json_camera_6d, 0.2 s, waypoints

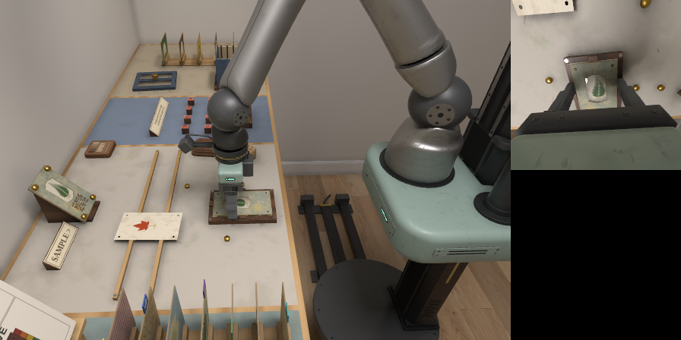R -50 65 789, -1 78 63, -3 -62 78, 76. Base. Camera 574, 1 -78 -63
{"arm": {"position": [-0.050, 0.065, 0.789], "rotation": [-1.000, 0.015, -0.027, -0.031, -0.625, 0.780], "gripper": 0.076}, "base": [0.000, 0.000, 0.000]}

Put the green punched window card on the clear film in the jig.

{"arm": {"position": [-0.050, 0.066, 0.790], "rotation": [-0.999, 0.016, -0.028, -0.031, -0.625, 0.780], "gripper": 0.075}, "base": [0.000, 0.000, 0.000]}
